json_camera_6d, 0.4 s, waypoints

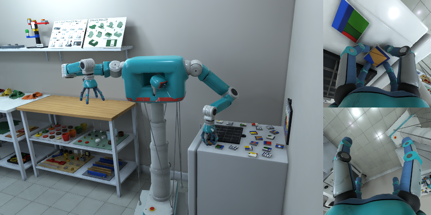R -432 -53 1569, 4 95 31, 99 0 -15, 126, tips 0 -73 123, 72 0 123, 0 72 123, -72 0 123. L 311 226 1646, 4 95 30, -57 27 -77, 48, tips 0 31 123, 31 0 123, 0 -31 123, -31 0 123. Base. Camera 756, -4 -95 -31
{"right": {"position": [-0.432, -0.053, 1.569], "rotation": [0.140, -0.316, 0.938, 0.989, 0.004, -0.146], "gripper": 0.126, "thumb": [0.000, -0.073, 0.123], "index": [0.072, 0.000, 0.123], "middle": [0.000, 0.072, 0.123], "ring": [-0.072, 0.000, 0.123]}, "left": {"position": [0.311, 0.226, 1.646], "rotation": [0.818, 0.143, -0.557, -0.574, 0.272, -0.772], "gripper": 0.048, "thumb": [0.000, 0.031, 0.123], "index": [0.031, 0.000, 0.123], "middle": [0.000, -0.031, 0.123], "ring": [-0.031, 0.000, 0.123]}, "base": [0.000, 0.000, 0.000]}

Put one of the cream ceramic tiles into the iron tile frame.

{"right": {"position": [-0.432, -0.053, 1.569], "rotation": [0.140, -0.316, 0.938, 0.989, 0.004, -0.146], "gripper": 0.126, "thumb": [0.000, -0.073, 0.123], "index": [0.072, 0.000, 0.123], "middle": [0.000, 0.072, 0.123], "ring": [-0.072, 0.000, 0.123]}, "left": {"position": [0.311, 0.226, 1.646], "rotation": [0.818, 0.143, -0.557, -0.574, 0.272, -0.773], "gripper": 0.027, "thumb": [0.000, 0.024, 0.123], "index": [0.026, 0.000, 0.123], "middle": [0.000, -0.026, 0.123], "ring": [-0.026, 0.000, 0.123]}, "base": [0.000, 0.000, 0.000]}
